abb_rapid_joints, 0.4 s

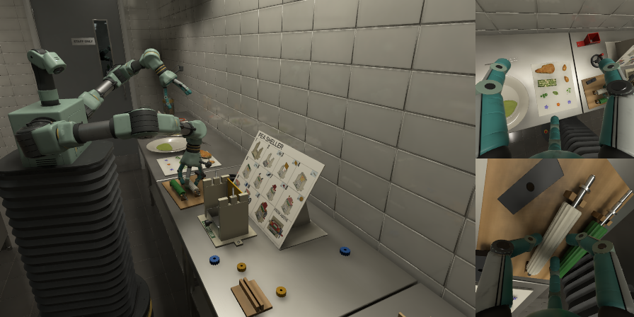R joints 100 11 -118 72 -93 94 6, 531 -74 39, -20 -7 -98, -92 -33 21, 44, tips 0 -31 147, 25 15 146, -26 15 146. L joints 135 62 -106 107 -110 93 -34, 526 330 347, 56 -11 -82, 49 -76 44, 142, tips 0 82 147, 71 -41 147, -71 -41 147. Torso joints 392. Base. Camera 560 -1273 618, 15 92 -37, 99 -16 -2
T_ROB_R: MoveAbsJ [99.9,10.8,-118.0,72.2,-93.0,94.0,5.9], vmax, fine, tool0;
T_ROB_R: g_MoveTo 44.4;
T_ROB_R: Set_thumb [0.0,-31.5,146.5];
T_ROB_R: Set_index [25.1,14.5,146.3];
T_ROB_R: Set_middle [-26.1,15.3,146.3];
T_ROB_L: MoveAbsJ [135.0,61.8,-106.1,106.7,-110.2,92.6,-33.9], vmax, fine, tool0;
T_ROB_L: g_MoveTo 142.1;
T_ROB_L: Set_thumb [0.0,82.0,146.6];
T_ROB_L: Set_index [71.1,-41.0,146.5];
T_ROB_L: Set_middle [-71.1,-41.0,146.5];
Set_torso [391.7];
Set_base [0.0,0.0,0.0];

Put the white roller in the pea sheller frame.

T_ROB_R: MoveAbsJ [99.9,10.8,-118.0,72.3,-92.9,94.0,5.9], vmax, fine, tool0;
T_ROB_R: g_MoveTo 36.4;
T_ROB_R: Set_thumb [0.0,-32.7,146.4];
T_ROB_R: Set_index [18.8,11.4,146.3];
T_ROB_R: Set_middle [-19.8,12.1,146.3];
Set_base [0.0,-0.2,0.0];
